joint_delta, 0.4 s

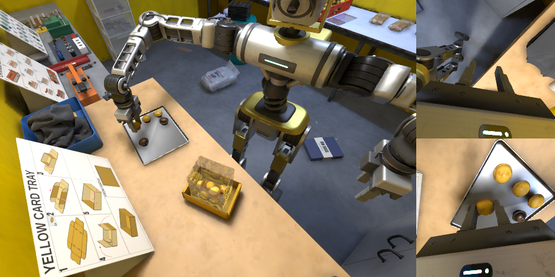R joints 100 74 -115 96 -88 75 84, 418 -421 71, 0 1 -100, -89 -45 -1, 36. L joints 137 89 -119 132 -78 103 -37, 287 341 212, 0 0 -100, 99 16 0, 44. Torso joints 490. Base. Camera 669 180 689, -47 -40 -79, -60 80 -4

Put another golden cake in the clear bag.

R527501522519509548518499 L500501500500500500499500
